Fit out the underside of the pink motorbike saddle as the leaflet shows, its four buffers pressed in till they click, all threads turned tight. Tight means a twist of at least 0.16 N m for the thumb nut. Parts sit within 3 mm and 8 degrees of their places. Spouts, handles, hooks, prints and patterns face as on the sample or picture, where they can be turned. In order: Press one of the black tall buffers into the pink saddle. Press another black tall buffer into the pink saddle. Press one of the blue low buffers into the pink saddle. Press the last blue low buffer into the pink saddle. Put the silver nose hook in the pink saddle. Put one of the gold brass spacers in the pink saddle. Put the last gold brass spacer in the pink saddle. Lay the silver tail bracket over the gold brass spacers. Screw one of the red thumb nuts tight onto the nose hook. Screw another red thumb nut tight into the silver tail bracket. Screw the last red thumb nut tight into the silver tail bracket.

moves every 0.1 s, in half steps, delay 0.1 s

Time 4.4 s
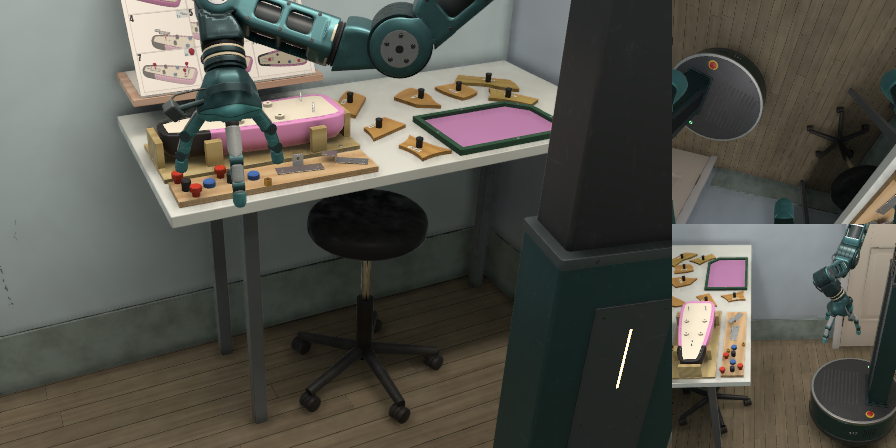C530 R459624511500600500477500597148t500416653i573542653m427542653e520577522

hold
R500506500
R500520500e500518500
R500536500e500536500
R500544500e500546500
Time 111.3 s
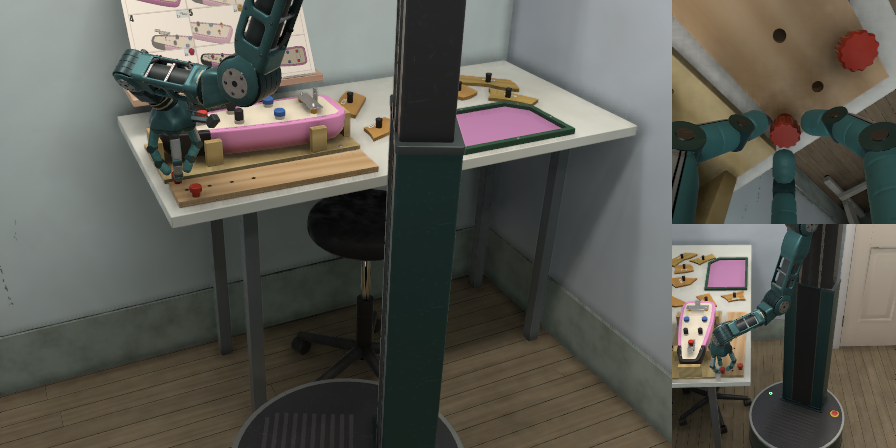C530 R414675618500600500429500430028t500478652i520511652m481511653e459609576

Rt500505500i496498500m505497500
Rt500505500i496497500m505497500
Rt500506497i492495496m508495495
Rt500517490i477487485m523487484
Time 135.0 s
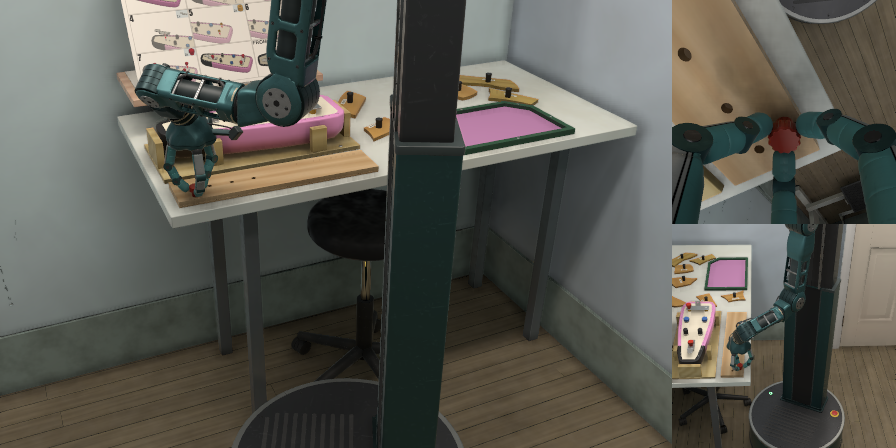C530 R426676603500600500441500419022t500481653i517510653m483510653e476613565

Rt500512494i484491491m515491491
Rt500523486i471483479m529483479
Rt500530479i463479468m537479468
Rt500529480i464479469m535480470
R501498502t500528481i465480470m535480471
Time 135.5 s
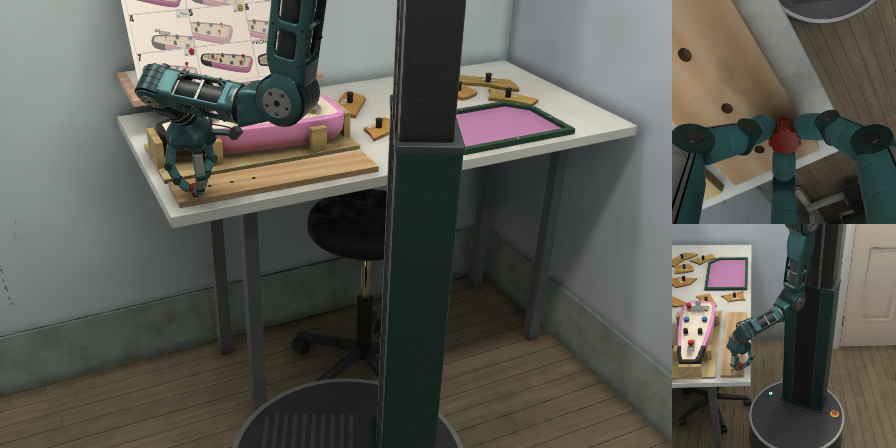C530 R426676603500600500441500419018t500484651i515509651m485509651e477613565

R511490513t500528482
R523482529
R540476549
R552472566
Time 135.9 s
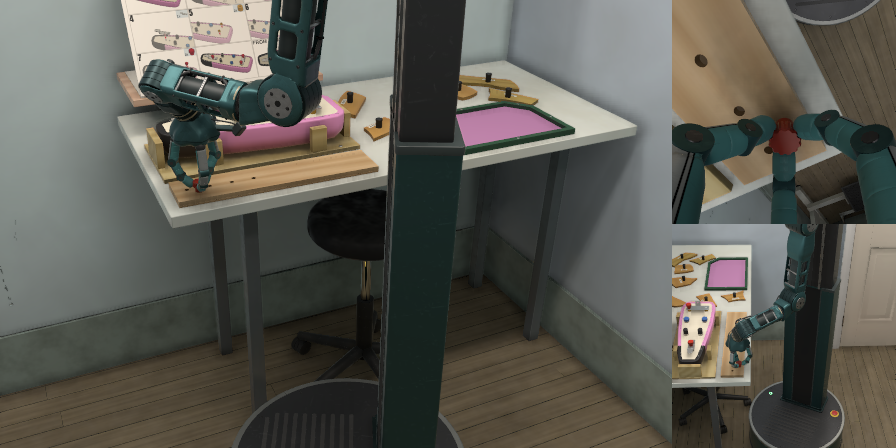C530 R428674606500600500441500419018t500484651i515509651m485509651e478613565

R559470574500498500500
R561470575
R561472575502498499500
R561472575
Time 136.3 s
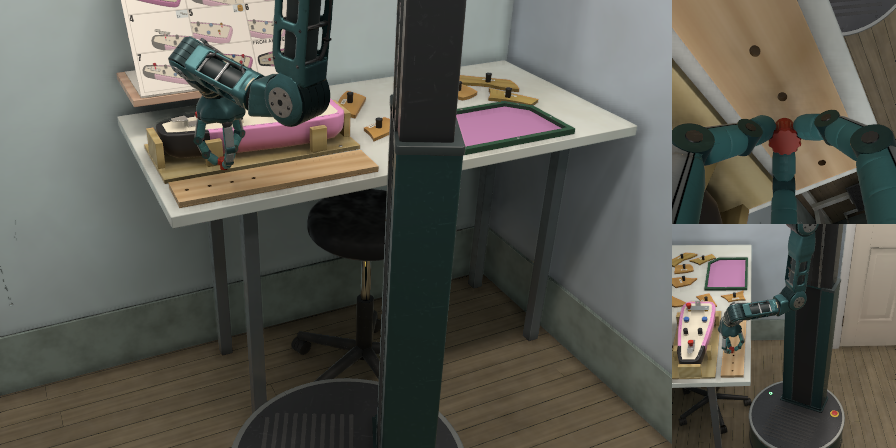C530 R440668621500600499442499419018t500484651i515509651m485509651e481613566

R559470576502498499500
R559470576
R559470576502498499500
R561472575
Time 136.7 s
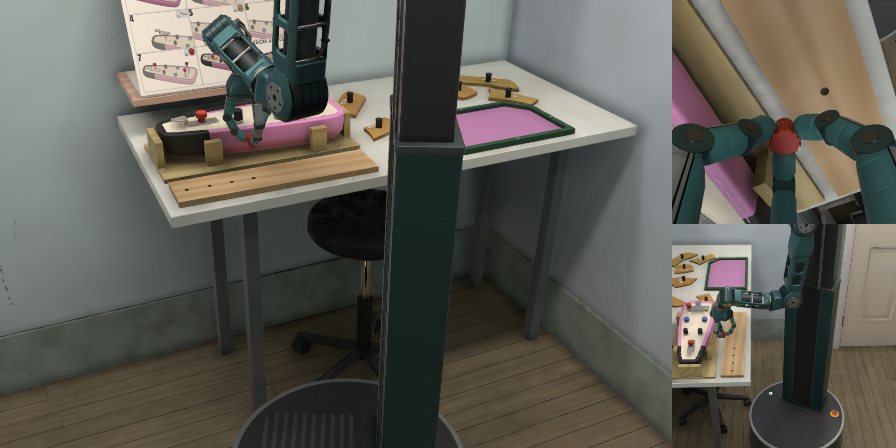C530 R453662638500600499443499418018t500484651i515509651m485509651e480613570

R561470575
R561470575502498499500
R559470576
R559470576
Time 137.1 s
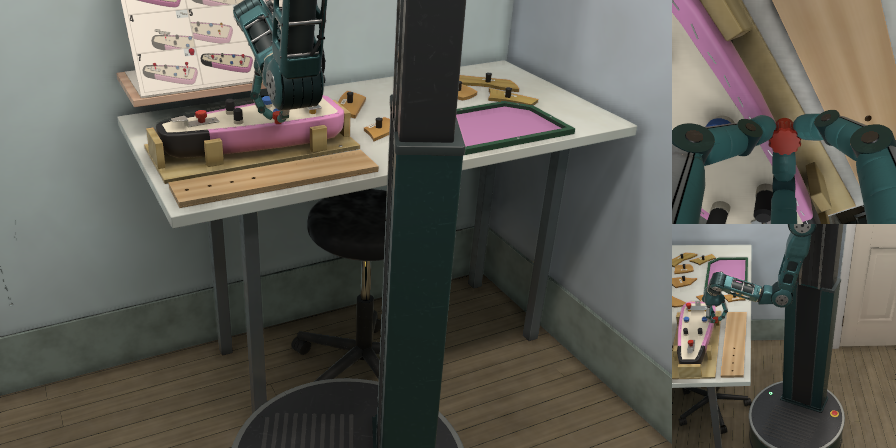C530 R467655654500600500444499417018t500484651i515509651m485509651e479612579

R559470574500498500500
R556474568
R544480554
R529484537
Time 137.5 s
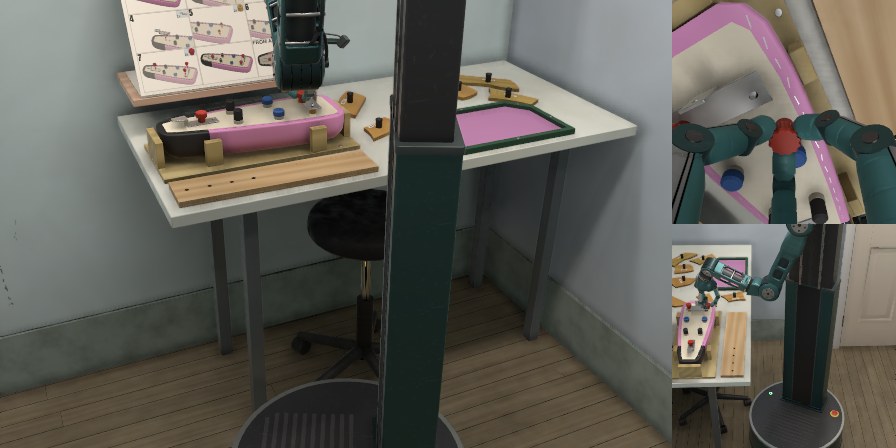C530 R479649670499600499445499416018t500484651i515509651m485509651e480608593

R513492518
R504498503502500499500
hold
hold
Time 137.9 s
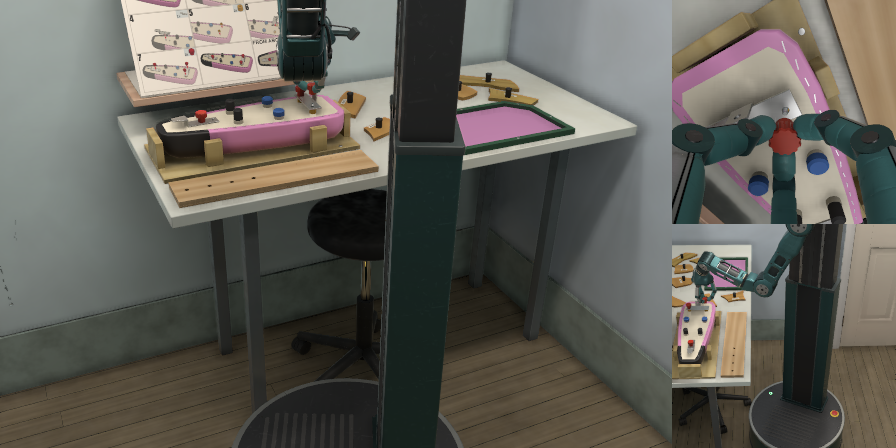C530 R483647675499600500445499416018t500484651i515509651m485509651e481606597

R500514500
R502528499
R502528499
R501520497502500499500
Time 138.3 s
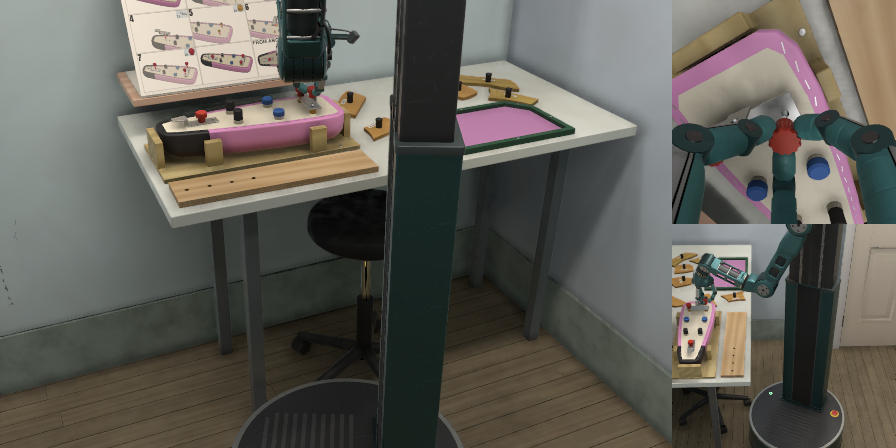C530 R483650675500600500445500416018t500484651i515509651m485509651e481606596

R499516498
R499514498500506500500
R500508500500534500500
R499502498498566501500
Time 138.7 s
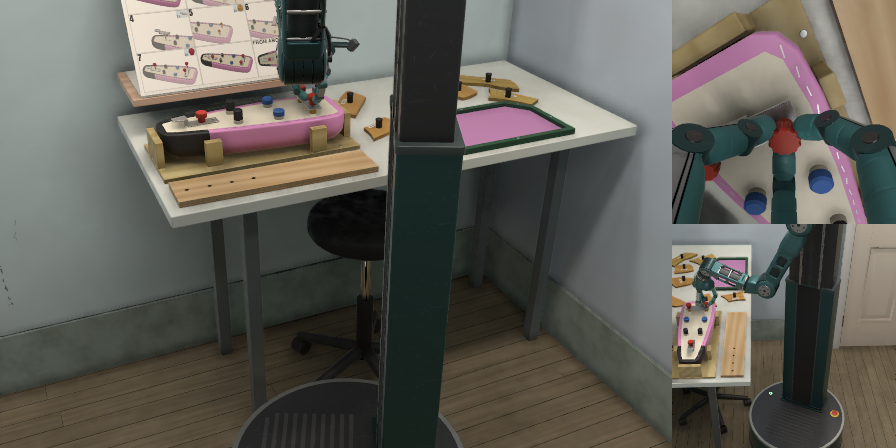C530 R483654675500600501444500417018t500484651i515508651m485509651e481607595

R499502498500582500500
R499502498499584498500
R499502498500584500500
R499502498498584501500
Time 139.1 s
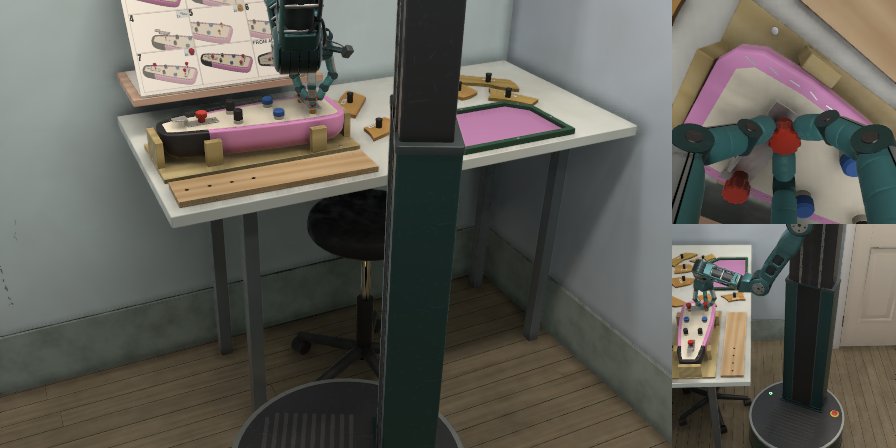C530 R484654675500600501409500459017t500484651i515509651m485509651e478603602

R499502498498584501500
R499500498498578501500
R499498498500550500500
R499494498
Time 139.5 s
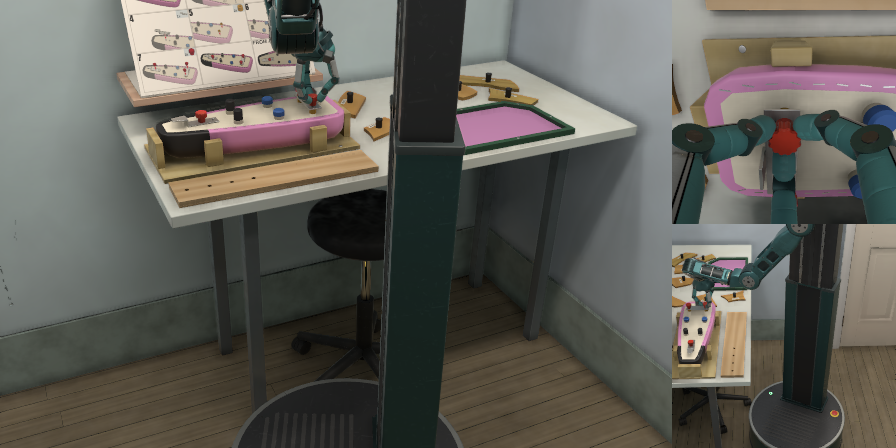C530 R483654675500600500402500518017t500484651i515509651m485509651e477597613

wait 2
R500494500t500522488i472485480m528485480
Rt500508497i489494495m511494495
R498494501500500500500t500499500i500500501m500500501
R500494500500494500500i501500500m499501500
